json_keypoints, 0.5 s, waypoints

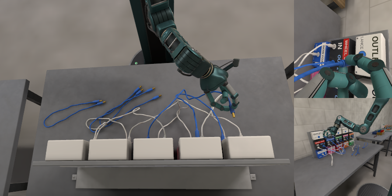R 554 279 1063, 66 53 -53, 75 -37 55, 21, tips 0 29 106, 12 7 152, -11 6 152. Base. Camera 769 67 1799, -33 -10 -94, 1 99 -11
{"arm": {"points": [474.9, 215.5, 1126.5, 538.9, 287.0, 1051.6, 569.1, 271.9, 1074.0], "thumb": [0.0, 29.2, 106.1], "index": [11.8, 6.8, 151.9], "middle": [-11.1, 6.4, 152.3]}, "base": [0.0, 0.0, 0.000]}

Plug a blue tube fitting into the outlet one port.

{"arm": {"points": [532.4, 245.2, 1125.2, 595.0, 311.9, 1045.4, 623.6, 296.4, 1063.5], "thumb": [0.0, 29.3, 106.0], "index": [-9.3, -5.6, 137.5], "middle": [9.5, -5.4, 139.1]}}
